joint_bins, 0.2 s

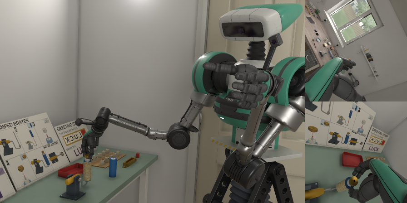R joints 12 16 29 89 -21 -85 55, 398 -576 148, 3 2 -100, 6 -100 -1, 32, tips 15 23 124, 24 71 126, 7 70 125, -10 40 66, -21 39 59. L joints 30 -11 28 136 -11 -63 84, 475 420 608, 98 -9 15, -11 -98 14, 96, tips 15 12 123, 21 -106 124, 4 -106 125, -13 -107 122, -28 -104 102. Torso joints 438. Base. Camera 945 1005 658, -47 -87 -15, -88 47 5

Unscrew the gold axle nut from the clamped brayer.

163 124 128 89 90 96 193 86 128 128 128 128 128 128 128 128 128 128 128 128 128 128 128 128 128 128 128 128 128 128 255 128 128 128 128 128 128 128 128 128 128 128 128 128 128 128 128 128 128 128
